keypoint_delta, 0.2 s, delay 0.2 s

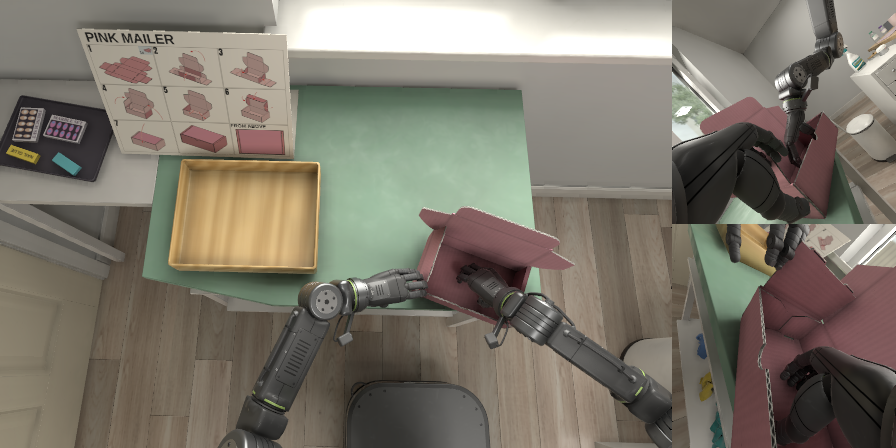R 293 1034 148, -1 100 1, -53 -1 85, 49, tips 7 12 104, 18 73 105, 3 73 105, -11 74 102, -23 74 92. L 141 958 132, 52 85 12, -83 53 -16, 53, tips 13 -7 105, 18 -72 105, 5 -72 105, -12 -72 102, -23 -75 92. Base. Camera 1829, 0 96 28, 100 0 0

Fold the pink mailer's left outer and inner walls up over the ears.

R502511497502501496497501504t506496501i500500500m500500500l499500499 L577498527396507483428560457t500500500i500499500m499499501r501496500 B500500500
